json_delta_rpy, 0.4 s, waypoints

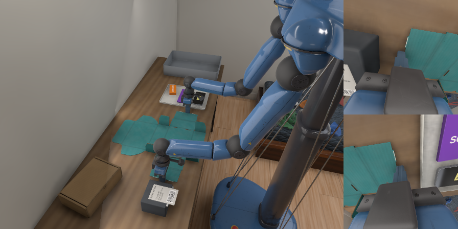R 504 -287 14, 0 -1 -100, 0 -100 1, 0. L 507 274 15, 0 1 -100, 0 -100 -1, 0. Base. Camera 277 969 1004, 20 -75 -63, -96 -26 1

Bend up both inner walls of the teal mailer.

{"right": {"position": {"x": 0.0, "y": 11.8, "z": 34.8}, "rotation": {"roll": 0.5, "pitch": 0.0, "yaw": 0.1}, "grip": 0.01}, "left": {"position": {"x": -0.3, "y": -12.4, "z": 33.8}, "rotation": {"roll": -0.5, "pitch": 0.0, "yaw": -0.1}}}
